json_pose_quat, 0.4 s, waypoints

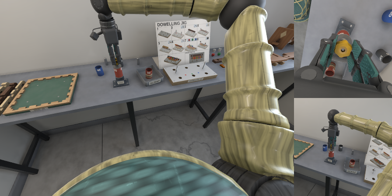R 698 1 168, -1 0 -100, 99 11 -1, 34. Camera 127 -21 454, 65 -17 -74, -26 -97 0
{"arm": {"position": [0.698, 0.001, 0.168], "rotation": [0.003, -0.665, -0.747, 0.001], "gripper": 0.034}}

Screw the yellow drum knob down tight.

{"arm": {"position": [0.698, 0.001, 0.167], "rotation": [0.000, -0.918, -0.397, 0.001], "gripper": 0.030}}
